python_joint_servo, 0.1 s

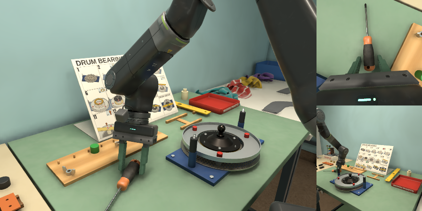R joints 17 46 85 23 56 60, 518 -127 873, 0 33 -94, 100 -1 -1, 49. Torso joints 464. Base. Camera 320 348 1239, 24 -91 -34, -96 -27 2
arm.servo_j([0.293, 0.805, 1.491, 0.393, 0.985, 1.046])
arm.gripper.move(0.049)
torso.move(0.464)
base.move(0.000, 0.000, 0.000)

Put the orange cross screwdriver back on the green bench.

arm.servo_j([0.170, 0.756, 1.594, 0.123, 0.813, 1.327])
